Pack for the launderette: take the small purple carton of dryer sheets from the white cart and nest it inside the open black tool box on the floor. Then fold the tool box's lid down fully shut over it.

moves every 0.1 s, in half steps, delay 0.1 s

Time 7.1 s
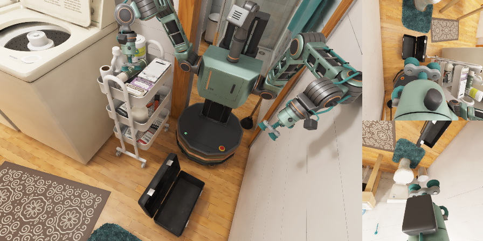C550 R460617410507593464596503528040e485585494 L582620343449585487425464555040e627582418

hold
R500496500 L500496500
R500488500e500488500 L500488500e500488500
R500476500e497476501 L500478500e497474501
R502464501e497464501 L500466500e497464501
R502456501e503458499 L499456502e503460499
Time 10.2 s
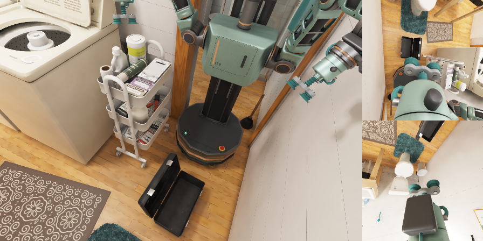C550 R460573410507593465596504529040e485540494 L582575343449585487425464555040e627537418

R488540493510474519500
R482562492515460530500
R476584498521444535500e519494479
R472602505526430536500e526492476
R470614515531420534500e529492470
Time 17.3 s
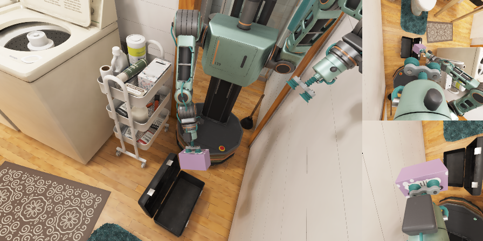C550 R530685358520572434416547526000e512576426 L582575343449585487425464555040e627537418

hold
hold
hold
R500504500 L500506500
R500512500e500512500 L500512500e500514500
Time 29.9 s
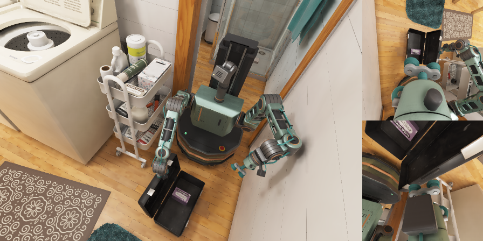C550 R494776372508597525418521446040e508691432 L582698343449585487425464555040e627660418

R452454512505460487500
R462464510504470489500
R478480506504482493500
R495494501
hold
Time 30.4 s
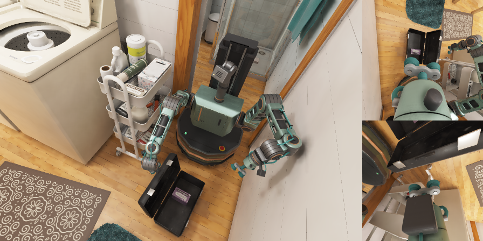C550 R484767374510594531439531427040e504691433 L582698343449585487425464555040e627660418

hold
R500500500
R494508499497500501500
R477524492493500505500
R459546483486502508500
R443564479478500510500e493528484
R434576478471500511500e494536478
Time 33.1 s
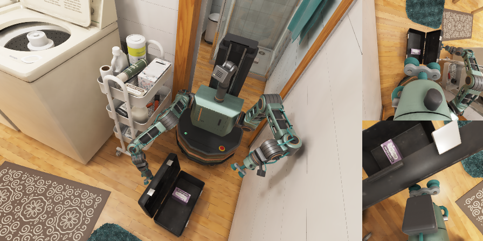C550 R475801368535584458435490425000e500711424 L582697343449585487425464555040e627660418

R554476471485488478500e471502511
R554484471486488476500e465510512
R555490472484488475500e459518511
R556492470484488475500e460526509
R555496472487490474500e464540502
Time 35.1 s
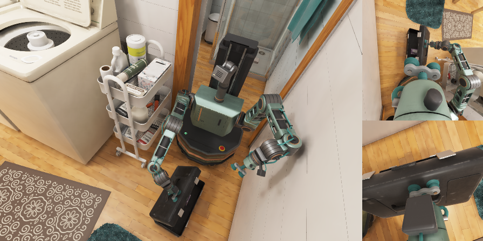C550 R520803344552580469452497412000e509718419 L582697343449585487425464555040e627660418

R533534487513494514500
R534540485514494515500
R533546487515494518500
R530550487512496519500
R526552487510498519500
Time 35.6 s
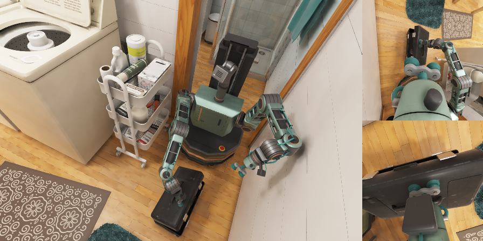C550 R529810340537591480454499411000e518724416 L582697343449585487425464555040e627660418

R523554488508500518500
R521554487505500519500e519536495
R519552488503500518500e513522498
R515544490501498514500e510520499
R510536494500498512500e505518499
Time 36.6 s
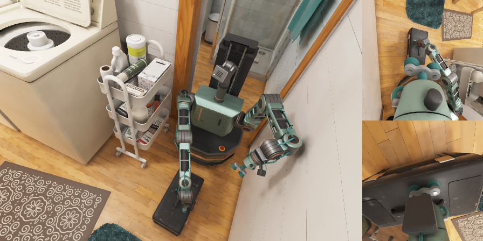C550 R537827336512599491454497411000e526741414 L582697344449585486425464555040e627660418

hold
R497522501
hold
R497520501495500497530
R499510502
R501498503
R498478503497500498500
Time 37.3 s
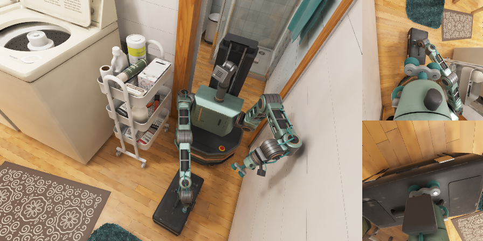C550 R537828336512599491454497411000e527741414 L582697343449585487425464555040e627660418

R489456498496500502500
R472440496488500505500
R455432497480502507500
R440432496472502509500e475406520
R430440494468502512500e461418524
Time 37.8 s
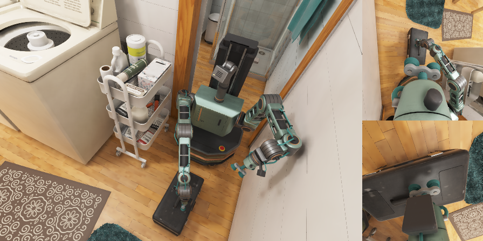C550 R530814336508597479454485413040e523719417 L582697343449585487425464555040e627660418

R427448495467502513500e457434523
R429454496465504512500e458446522
R430462494468504512500
R434468494471502511500
R445474496473502510500
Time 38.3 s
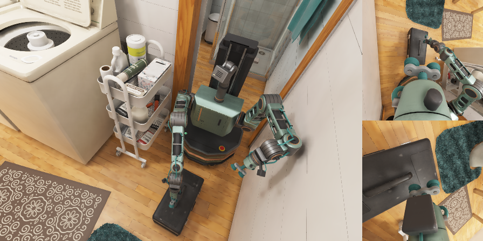C550 R512801335497588452455456422040e514707422 L582697343449585487425464555040e627660418

R458480497480502507500
R476490498489502503500
hold
R500500500499500502500
hold
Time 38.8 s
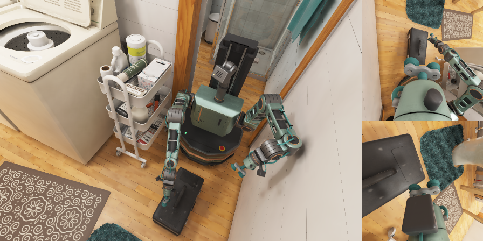C550 R503797334492579439457442431040e511703424 L582698343449585487425464555040e627660418

hold
hold
hold
hold
hold
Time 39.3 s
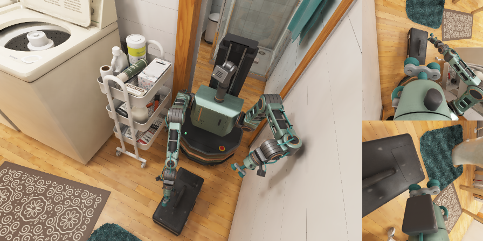C550 R503797334492579439457442431040e511703424 L582698343449585487425464555040e627660418

hold
hold
hold
hold
hold
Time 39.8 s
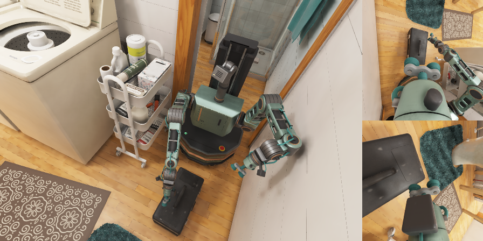C550 R503797334492579439457442431040e511703424 L582698343449585487425464555040e627660418

done
